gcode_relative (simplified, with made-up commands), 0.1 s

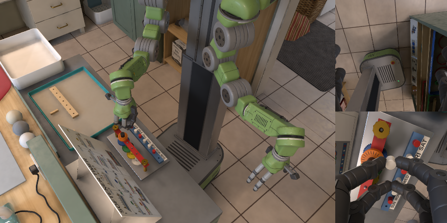R 449 0 133, 0 -2 -100, -98 -21 0, 8, tips 19 -12 146, 18 12 147, -18 6 145, -18 -5 146. L 245 555 125, 0 0 -100, 96 -29 0, 126, tips 18 74 147, 18 -74 147, -18 -74 147, -18 74 147. Base. Camera 905 618 1135, -48 -42 -77, -68 73 2

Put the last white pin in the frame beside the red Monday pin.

T1 G91 G1 X-2.5 Y27.6 Z-2.9 A0.1 B0.0 C-2.0 S0.0
